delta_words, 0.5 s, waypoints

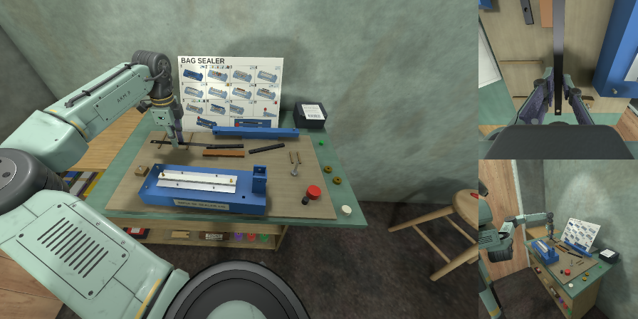R -222 424 495, -1 100 1, -7 1 -100, 15. Base. Camera 519, 0 73 69, 100 0 0

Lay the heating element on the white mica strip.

R right 58 up 35 near 121 tipnear 1 cw 1 tipright 1 close 4 B500500500
